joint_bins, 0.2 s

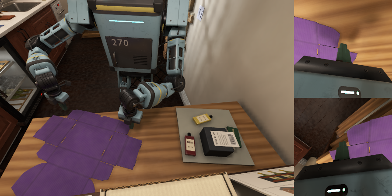R joints 42 63 -49 113 61 -86 54, 377 -361 869, 3 -2 -100, 21 98 -1, 0. L joints 51 7 -47 87 33 -106 38, 462 54 868, 5 -1 -100, 20 98 0, 0. Torso joints 504. Base. Camera 819 153 1495, -67 -4 -74, -8 100 2

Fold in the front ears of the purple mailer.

124 127 126 121 131 131 123 1 125 128 128 121 131 129 125 0 128 128 128 128
